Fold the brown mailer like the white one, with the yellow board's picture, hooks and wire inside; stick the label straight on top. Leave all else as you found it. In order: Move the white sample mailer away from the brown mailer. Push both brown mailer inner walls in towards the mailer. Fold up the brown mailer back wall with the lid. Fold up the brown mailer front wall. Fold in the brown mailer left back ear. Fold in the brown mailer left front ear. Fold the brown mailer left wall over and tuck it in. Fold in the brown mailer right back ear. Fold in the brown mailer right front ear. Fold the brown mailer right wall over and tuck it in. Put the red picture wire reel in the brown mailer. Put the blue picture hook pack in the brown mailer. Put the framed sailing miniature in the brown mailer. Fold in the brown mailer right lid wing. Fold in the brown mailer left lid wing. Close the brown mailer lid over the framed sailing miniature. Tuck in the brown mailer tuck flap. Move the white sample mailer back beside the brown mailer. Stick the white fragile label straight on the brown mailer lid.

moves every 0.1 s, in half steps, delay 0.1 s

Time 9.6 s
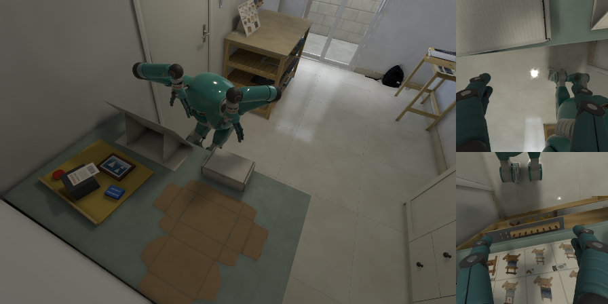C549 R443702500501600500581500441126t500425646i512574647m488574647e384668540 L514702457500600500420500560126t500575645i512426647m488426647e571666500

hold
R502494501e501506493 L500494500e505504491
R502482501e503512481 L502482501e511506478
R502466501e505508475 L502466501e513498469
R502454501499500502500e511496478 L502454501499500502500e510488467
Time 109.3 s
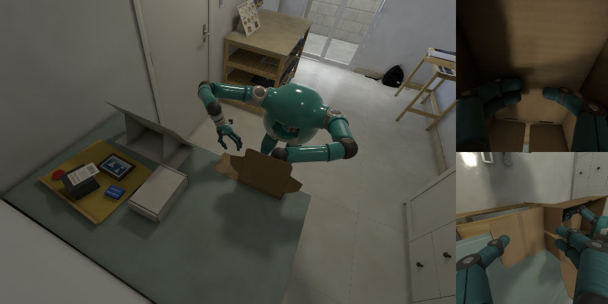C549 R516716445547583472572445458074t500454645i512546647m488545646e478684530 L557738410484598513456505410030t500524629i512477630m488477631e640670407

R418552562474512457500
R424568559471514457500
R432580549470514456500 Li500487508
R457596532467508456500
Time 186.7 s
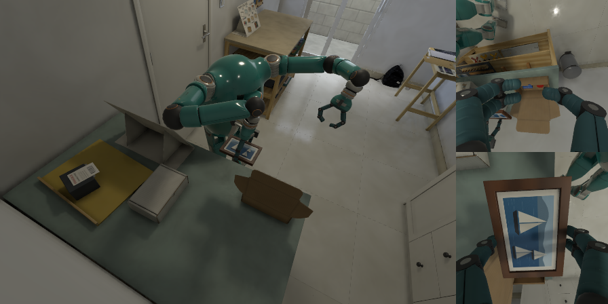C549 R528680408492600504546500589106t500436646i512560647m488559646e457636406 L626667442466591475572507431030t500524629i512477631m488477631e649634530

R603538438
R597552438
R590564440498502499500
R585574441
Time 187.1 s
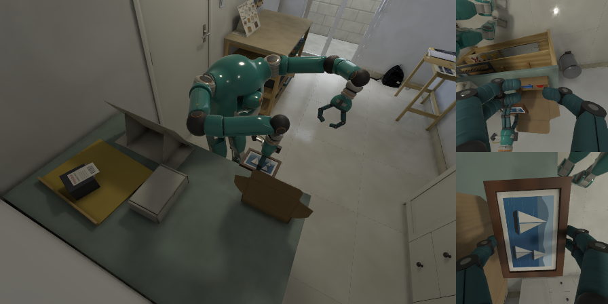C549 R550689395492600505546500589106t500436646i512560647m488559646e479640402 L626667442466591475572507431030t500524629i512477631m488477631e649634530

R578578440
R557588436
R535594435
R514578456
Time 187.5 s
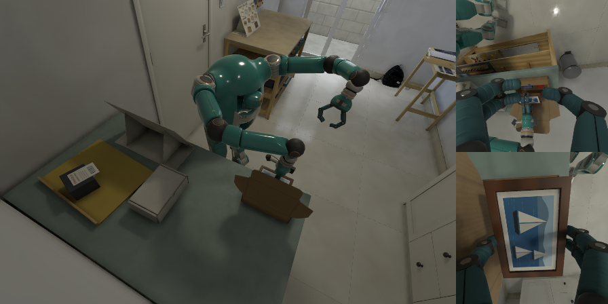C549 R565707383492600505547499588106t500436646i512560647m488559646e498649404 L626667442466591475572507431030t500524629i512477631m488477631e649634530

R501554480
R497540495
R497538497
R498522499
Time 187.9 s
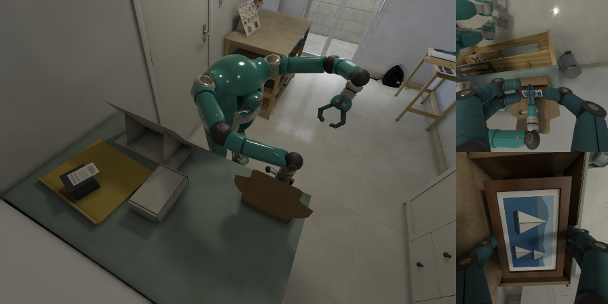C549 R566719379492600504547500588106t500436646i512560647m488559646e502656405 L626667442466591474572507431030t500524629i512477631m488477631e649634530

R498508499
hold
R500500500500502500500
R500498500
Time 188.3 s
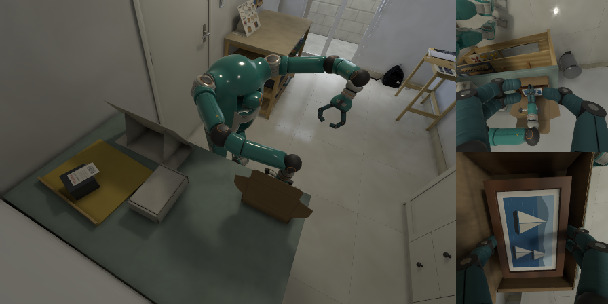C549 R566721379493600504547500588106t500436646i512560647m488559646e502657405 L626667442466591475572507431030t500524629i512477631m488477631e649634530

hold
hold
hold
R500516500
R500532500
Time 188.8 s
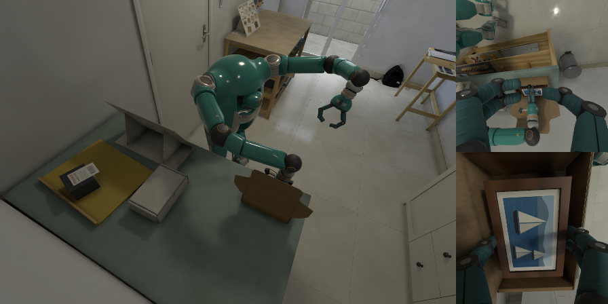C549 R566721379493600504548500588106t500436646i512560647m488559646e502657405 L626667442466591475572507431030t500524629i512477631m488477631e649634530

R500536500
R500524500
R500520500
R500518500
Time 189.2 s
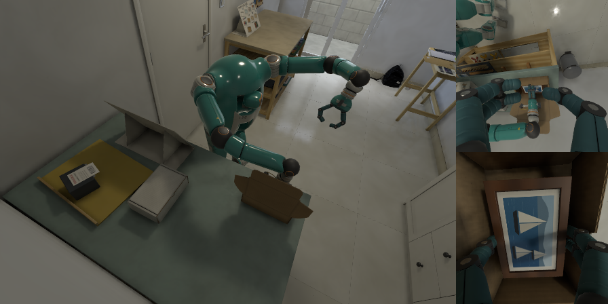C549 R566728379493600504548500588106t500436646i512560647m488559646e502660405 L626667442466591475572507431030t500524629i512477631m488477631e649634530

R500512500
Rt500515502i500490501m500487501
Rt500505501i500497501m500496501
Rt500499500i500501500m500501500
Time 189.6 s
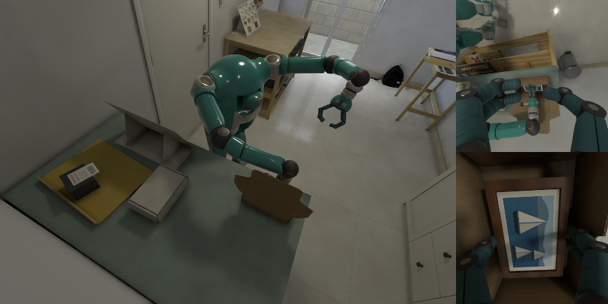C549 R566730379493600504548500588107t500436646i512560647m488559646e502662406 L626667442466591475572507431030t500524629i512477631m488477631e649634530

Rt500498500i500502500m500502500
Rt500497500i500503500m500503500
Rt500497500i500504500m500503500
Ri500502500m500503500
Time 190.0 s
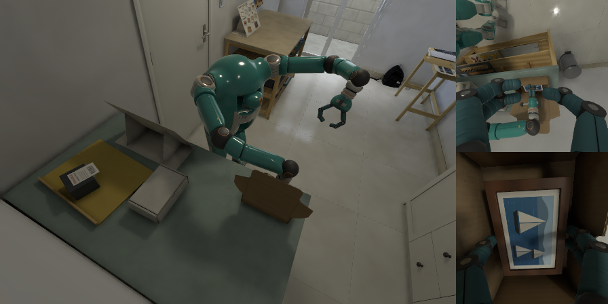C549 R566730379493600504548500588113t500433646i512563647m488562646e502662406 L626667442466591475572507431030t500524629i512477631m488477631e649634530

Rt500497500m500503500
Rm500503500
Rt500496499m500503499
Rm500503499
Ri500502500m500504499
Rt500495498
hold
Rt500494498
R498502499i500501499m500504498
Rt500494498
Rt500494498m500505498
hold
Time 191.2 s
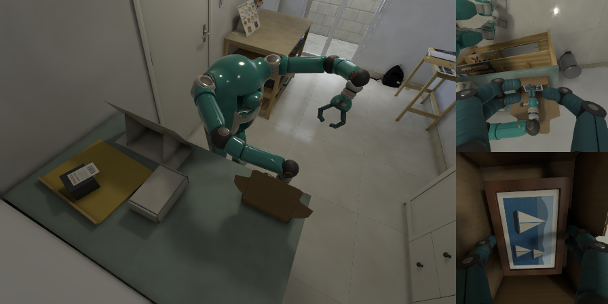C549 R566730379493600504548500588114t500432646i512564647m488563647e502662406 L626667443466591475572507431030t500524629i512477631m488477631e649634530

Rt500493497
Rm500506498
Ri500502500 Lt500502503i500498502m500498502
Rt500492498 Lt500513511i500488510m500488510
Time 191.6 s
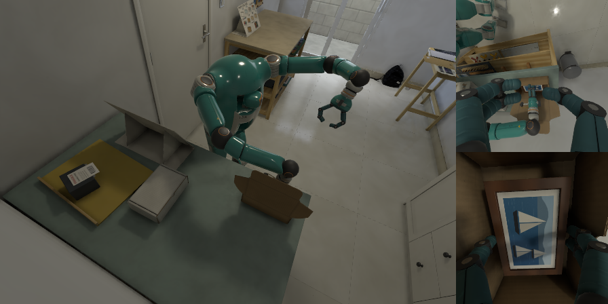C549 R566730379492600504548500588115t500432646i512564647m488564646e502662406 L626667442466591475572507431030t500524629i512477631m488477631e649634530

Rt500492498 Lt500528516i500469516m500469516
Lt500539514i500462514m500461514
Lt500535506i500467506m500467506
Rt500492497i500500499 Lt500524500
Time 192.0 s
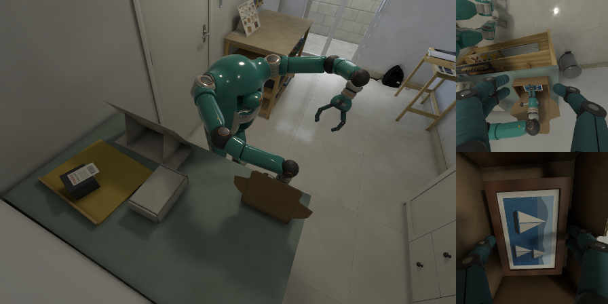C549 R566730379492600504548500588116t500431646i512565647m488564646e502662406 L626667442466591475572507431085t500550646i512449647m488448647e649634530

Lt500513498i500488498m500489498
hold
Ri500501500m500506499 Li500496499
R500490500t500491497 L504496501502496501500t500491500i500509500m500508500
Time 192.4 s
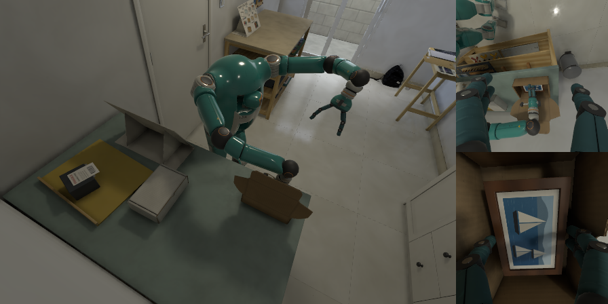C549 R566730379492600504548500588115t500431646i512564647m488564646e502662406 L626667442466591475572507431126t500575646i512427647m488428647e649634530

R500470500m500507498 L513492503507486504500t500488500i500512500m500512500
R500436500 L520488504510480506500t500489500i500511500m500511500
R499408502m500506498 L522486505510478506500t500491499i500511499m500510499
R495396509501498498500t500510500i500493499m500492500 L522488505510476506500t500493500i500511500m500511500
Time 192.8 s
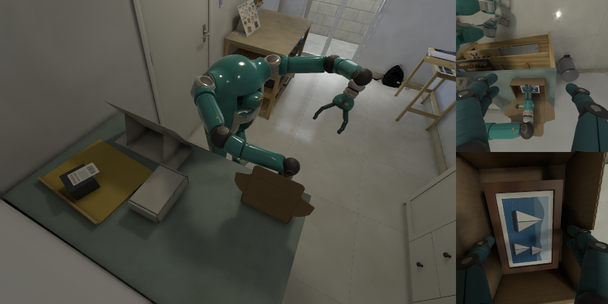C549 R566723379493600504548500588120t500428645i512564647m488566646e501658405 L629665443466591476577512438109t500564646i512438647m488438647e649634530

R487396518504494493500t500517502i500489500m500486501 L522488505510476506500t500494500i500511500m500511500
R476402525507492485500t500517501i500489499m500485501 L522488505512478508500t500494500i500512500m500512500
R470404532510492482500t500510500i500488500m500487500 L522488505510478506500t500493500i500511500m500511500
R466404534513490479500t500506500i500488500m500488500 L520488504510478506500t500492500i500505500m500504500
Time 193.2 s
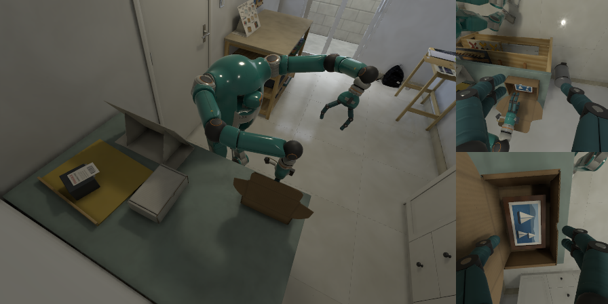C549 R563701382498600506544495589097t500440646i512555647m488555646e494648403 L634663444466591477586521453088t500556646i512451647m488451647e649632529

R467402530512488476500t500504500i500489500m500489500 L522486505509478508500t500492500i500504500m500504500
R468402522514488475500t500505500i500495500m500494500 L522486505510478506500t500491500
R470400514515486473500t500508500i500497500m500496500 L522488505510478506500t500500499i500504500m500504500
R472398508515486473500t500510500 L520488504510478506500t500490499i500512499m500512499
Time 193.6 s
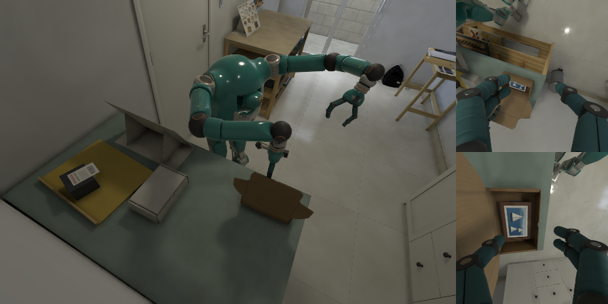C549 R557680388515598515535481592079t500447646i512543646m488543646e479641402 L638660445465591478591528470072t500546646i512458647m488457647e648630529

R474398506513486472500t500502500i500496500m500496500 L522488505512478508500t500497500i500501500m500501500
R478422507511488478500t500507500i500491500m500492500 L517490504509482505500t500490499i500505499m500505499
R487462502t500503500i500499500m500500501 Lt500501500i500495500m500495500
Rt500501500m500502500
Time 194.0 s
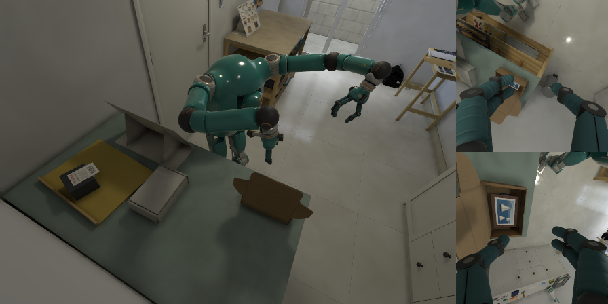C549 R551659390531591526521467592067t500454646i512539647m488539646e471637403 L643657446464591480593534486060t500540645i512463646m488463646e647629527

Rt500501500i500504500m500504500
hold
hold
hold
L499498502
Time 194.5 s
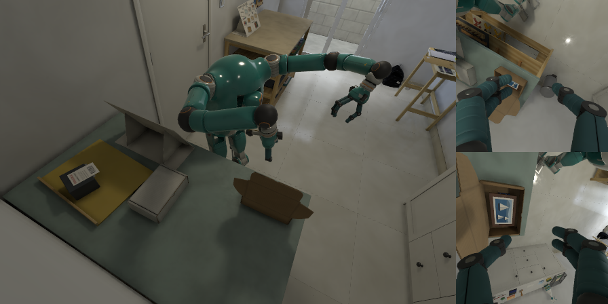C549 R551658390532591527520466592066t500457646i512540647m488541647e471637403 L643657446464591479593534487065t500542645i512460646m488460646e647629527

L497498503
hold
hold
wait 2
B501502496
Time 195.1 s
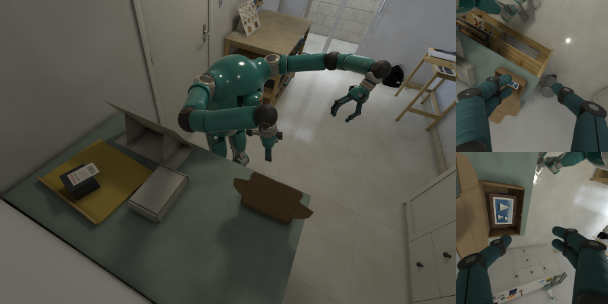C549 R551658390531591527520466592066t500457646i512540647m488541647e471637403 L642657447464591479593534487065t500542645i512460646m488460646e647629528

B502506491
B504509486
R504500501 B506512481
B507515476
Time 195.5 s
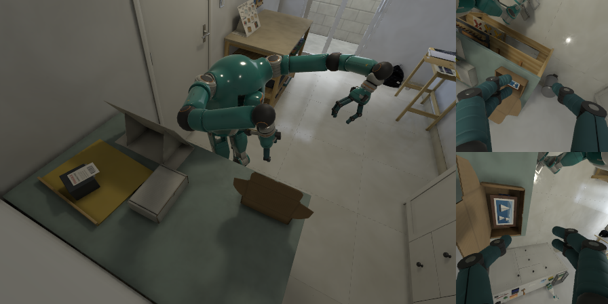C549 R549658390533591526524466591066t500458646i512540647m488541647e471637406 L643657443463591481593534483065t500542645i512460646m488460646e651629524

B508519471
B510522467
B511524462
B513526458
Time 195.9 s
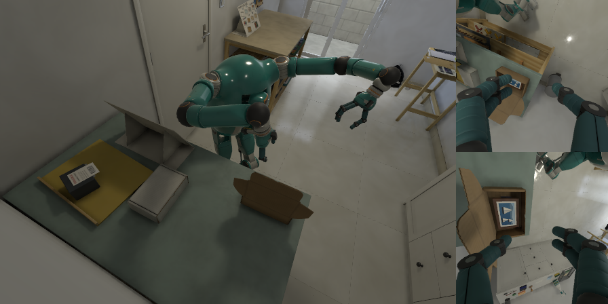C549 R547658390535591523531466589066t500458646i512540647m488541647e469637411 L644657435462591484591534476065t500542645i512460646m488460646e658629516

B514528454
B515531451
B515533448
B516534446
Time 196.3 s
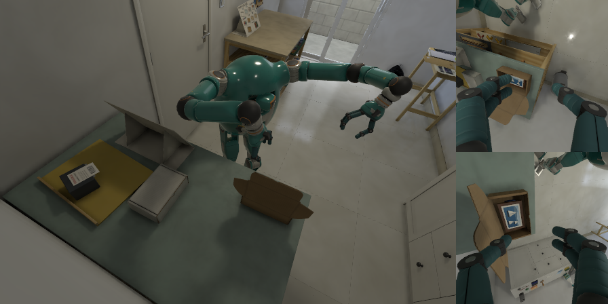C549 R541658389538591517545466583066t500458646i512540647m488541647e468637424 L644657418460591490586534462065t500542645i512460646m488460646e671629494

B518535443
B519536441
B519538440
B519538439
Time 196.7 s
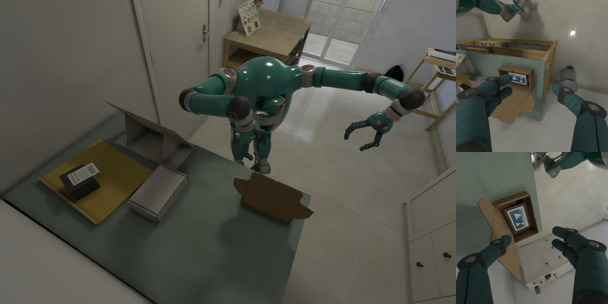C549 R534659390540591510559466573066t500458646i512540647m488541647e469637436 L641657400459591498578534447065t500542645i512460646m488460646e681629471

B519539438
B519539438
B519538438
B519538439
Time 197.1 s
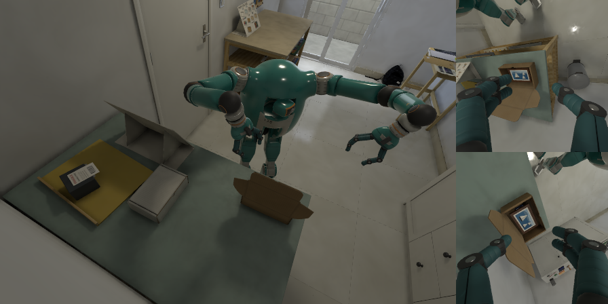C549 R529658392541591503570466563066t500458646i512540647m488541647e471637447 L636657384459591504568534435065t500542645i512460646m488460646e686629451

B518537440
B518536442
B517535444
B516534447
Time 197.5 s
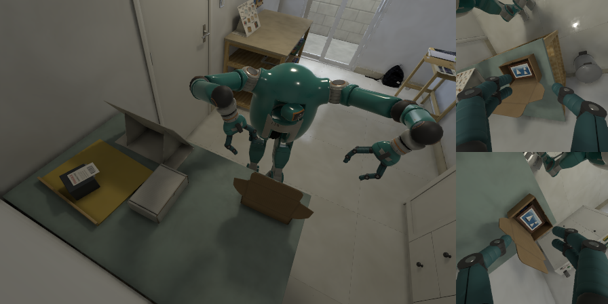C549 R523658394541591496580466550066t500458646i512540647m488541647e476637459 L627657368460591511556534424065t500542645i512460646m488460646e688629424

B516532449
B515530452
B513527456
B512525460
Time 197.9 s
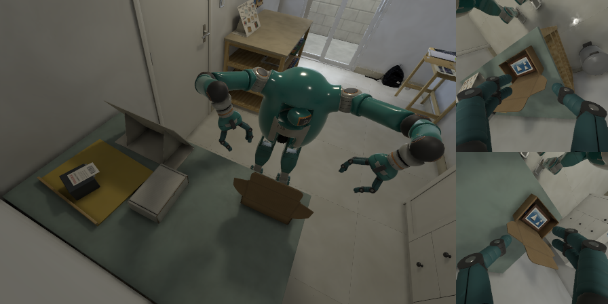C549 R518658397540591490586466537066t500458646i512540647m488541647e482637469 L617657356463591517544534417065t500542645i512460646m488460646e686629402

B511523464
B509520468
B507517473
B506514478
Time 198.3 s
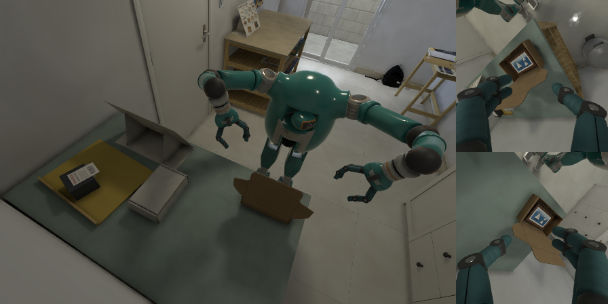C549 R516658400539591486590466528066t500458646i512540647m488541647e487637475 L610657348465591521535534413065t500542645i512460646m488460646e683629386

B505511483
B504508488
B502504493
hold
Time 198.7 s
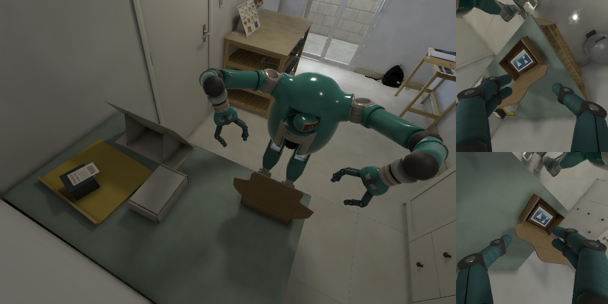C549 R514658401538591484591466524066t500458646i512540647m488541647e490637478 L606657345466591523531534411065t500542645i512460646m488460646e680629378

hold
hold
hold
hold
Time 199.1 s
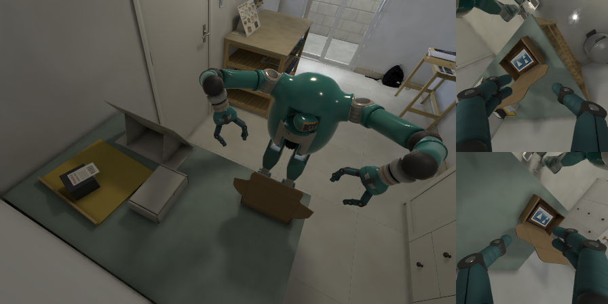C549 R514658402538591484591466523066t500458646i512540647m488541647e490637478 L606657345466591523530534411065t500542645i512460646m488460646e680629378

R498504499 L498504499
R497518497501500498500e494518495 L497520497501500498500e499520489
R498538496504500498500e483538489 L498538496504500498500e503542479
R497554495e476556485 L498554493e508562470
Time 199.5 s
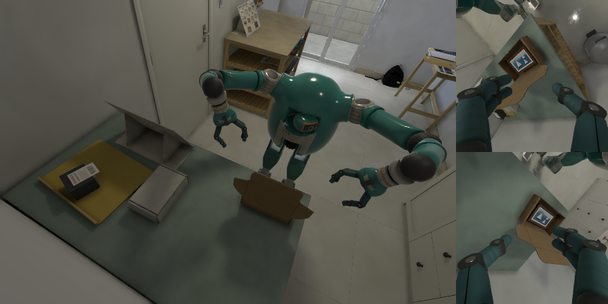C549 R514661401539591485591465523066t500458646i512541647m488541647e489638478 L605660345466591523531534411065t500542645i512460646m488460646e680630377

R498550496e474560491 L498550496e512566471
R502550501e475562495 L502548501e512568476
R503546505e481560494 L503546505500500500500e510564479
R500534503e487550494 L502536504e506552484
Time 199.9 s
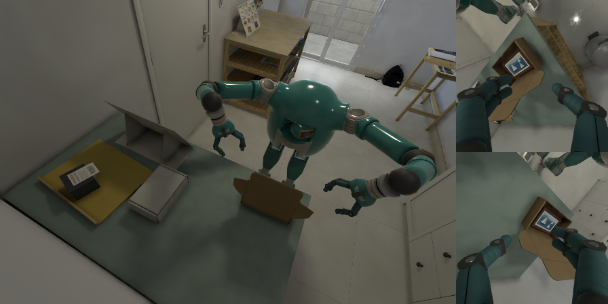C549 R514674400539591486591465523066t500458646i512541647m488541647e484651476 L605673344466591525531535412065t500542645i512460646m488460646e682645371

R500530500e490544494 L500530500e503546487
R500532500e490544494 L500532500e502548488
R502540501e490552494 L500538503e500556487
R502538501e491554492 L500536503497500500500e502556488
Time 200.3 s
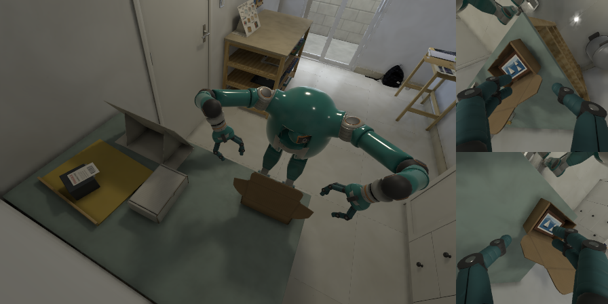C549 R514682401539591486591465523066t500458646i512541647m488541647e481662474 L605680345466591525531536412065t500542645i512460646m488460646e683656368

R502536501e492552494 L502536501e501556490
R503538503498500499500e493552496 L502540501e501556490
R502536501e494546498 L502536501e499550492
R499534502499500502500e495544496 L502534501e500546494
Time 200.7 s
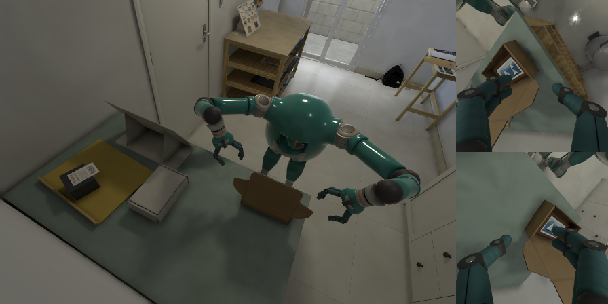C549 R514690401539591485591465523066t500458646i512541647m488541647e480673473 L605689345466591524531534411065t500542645i512460646m488460646e683668365

R500534503e495546493 L500534500499500502500e498550493
R502528501e497544492 L499528502e494550492
R502516501e497530495 L500516503e491532492
R500504500 L502504501e495514496
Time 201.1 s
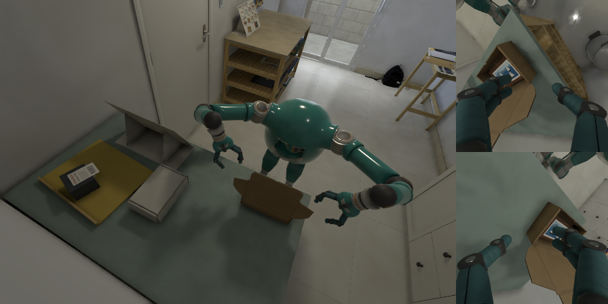C549 R514697401538591485591466523066t500458646i512541647m488541647e479683472 L606695345466591523531534411065t500542645i512460646m488460646e683679364

R500498500497500500500 L500498500
hold
hold
hold
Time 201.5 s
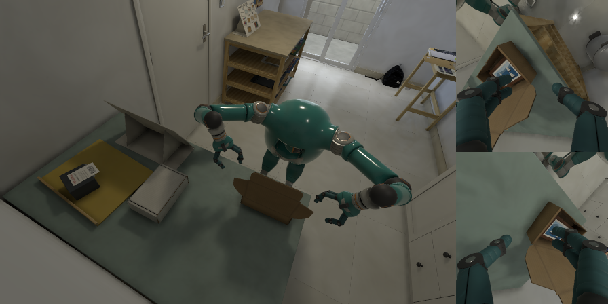C549 R514696401538591483591466523066t500458646i512541647m488541647e479684472 L606695345465591523531534411065t500542645i512460646m488460646e682680363

hold
Re501482508
Re500470518
Re500464524
Re502464523
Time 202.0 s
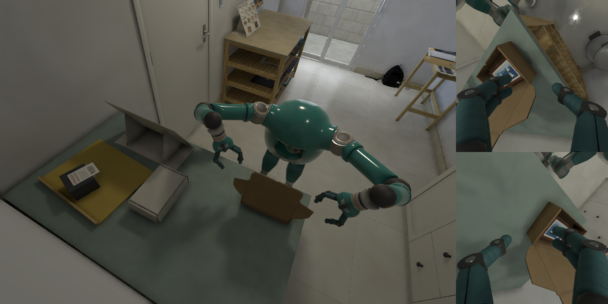C549 R514697401538591484591466523066t500458646i512541647m488541647e479681474 L606695345466591523531534411065t500542645i512460646m488460646e682681363

R500502500e504464517 L500502500
Re505466515
Re505468515
Re507468514
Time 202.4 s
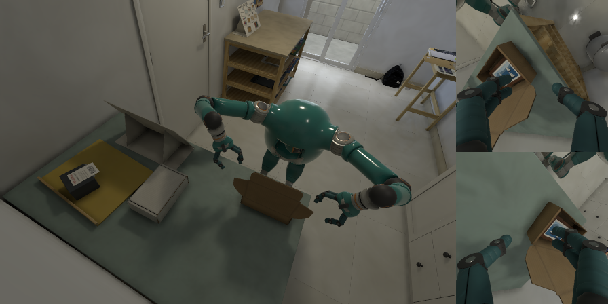C549 R514697401538591484591466523066t500458646i512541647m488541647e479673478 L606695345466591523531534411065t500542645i512460646m488460646e682680363

Re508468512
Re508470512
Re508472509
Re508474509
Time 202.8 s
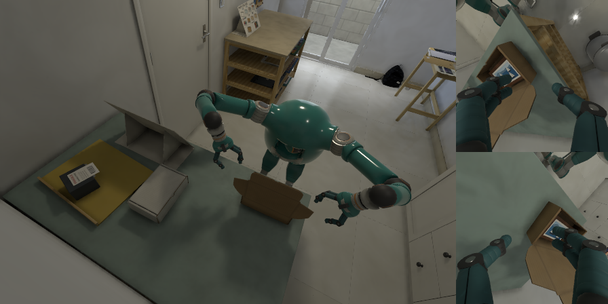C549 R514697401538591484591466523066t500458646i512541647m488541647e481665482 L606695345465591523531534411065t500542645i512460646m488460646e682680363

hold
hold
hold
hold
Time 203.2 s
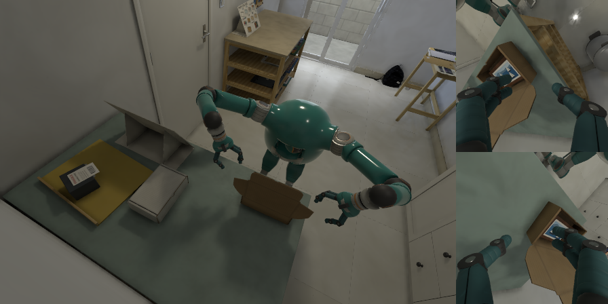C549 R514697401538591484591466523066t500458646i512541647m488541647e482663482 L606695345466591523531534411065t500542645i512460646m488460646e682680363

Le506480505
Le512468510
Re502494501 Le512466513
Le511466512
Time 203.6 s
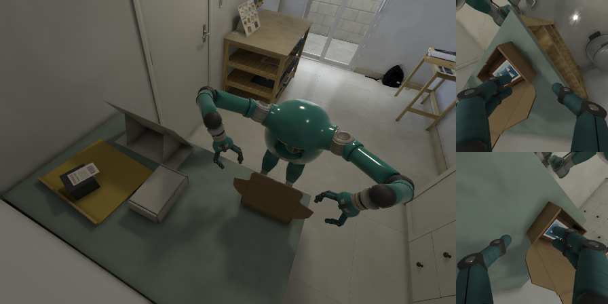C549 R514697401538591484591466523066t500458646i512541647m488541647e482663482 L606695345466591523531534411065t500542645i512460646m488460646e684677364

Le512470513
Le510468513
Le510472513
Le505470512
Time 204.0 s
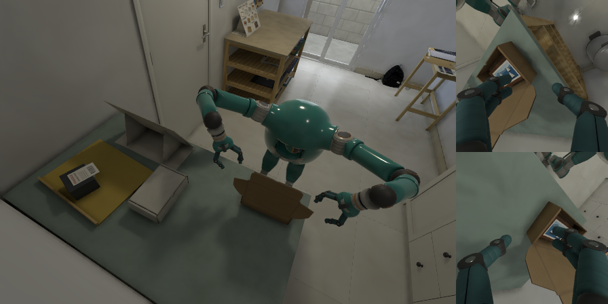C549 R514697401538591484591466523066t500458646i512541647m488541647e482662482 L606695345466591523531534411065t500542645i512460646m488460646e686670367

Le505472512
Le504476511
hold
hold
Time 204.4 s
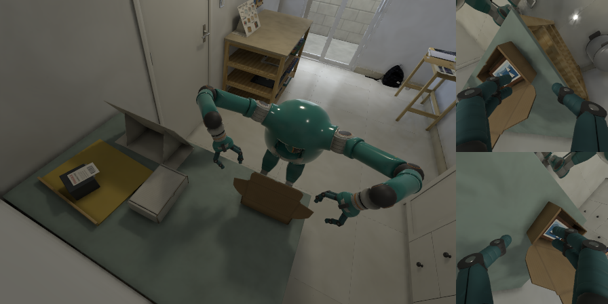C549 R514697401538591484591466523066t500458646i512541647m488541647e482662482 L606695345466591523531534411065t500542645i512460646m488460646e687664370

hold
R500498469500498500500 L478500492500498500500
R504496437500496500500 L456500484499496502500
R504498422503494500500 L445502482500494500500
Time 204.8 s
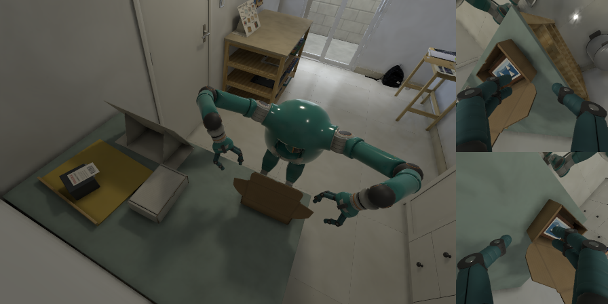C549 R514696397538591484591466524066t500458646i512541647m488541647e483662480 L603695344465591522531534411065t500542645i512460646m488460646e686664369

R507498424 L447502489500490500500
R523498436500504500500 L448500506500488500500
R544498448497512500500 L449500520499486502500
R559498458497516500500e521484473 L450500525499484502500e480486502
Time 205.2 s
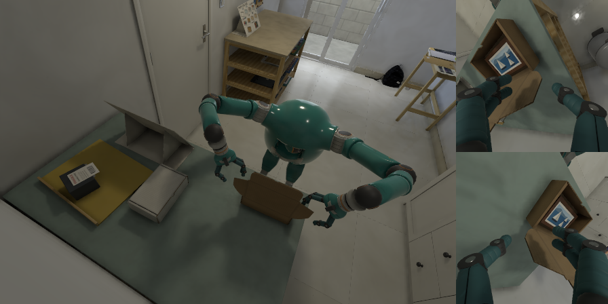C549 R518696382539591485591465524066t500458646i512541647m488541647e488661464 L591695343464591520538534414065t500542645i512460646m488460646e676663367

R563500467499522502500 L452500525502480501500
R548498483502534501500 L468500522503468500500
R530500499503546500500 L483500520503456497500
R519498508504552498500 L493498520503450497500
